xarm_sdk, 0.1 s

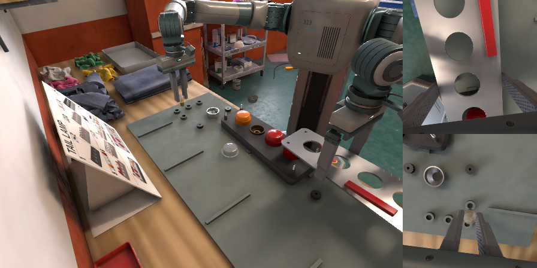R 673 -303 109, 0 0 -100, 96 -27 0, 24. L 695 262 106, 0 0 -100, 95 -31 0, 122. Base. Camera 1211 284 546, -58 -53 -62, -64 77 -7
right.set_servo_cartesian([673.1, -303.0, 109.4, -179.8, 0.2, 74.3])
right.set_gripper_position(162)
left.set_servo_cartesian([695.1, 262.4, 105.7, 180.0, 0.0, 71.9])
left.set_gripper_position(813)
base.move(0.0, 0.0, 0.0)

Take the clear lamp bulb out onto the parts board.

right.set_servo_cartesian([673.2, -303.0, 102.3, -179.9, 0.2, 74.3])
right.set_gripper_position(144)
left.set_servo_cartesian([695.0, 262.4, 106.4, 179.9, -0.1, 71.9])
left.set_gripper_position(746)
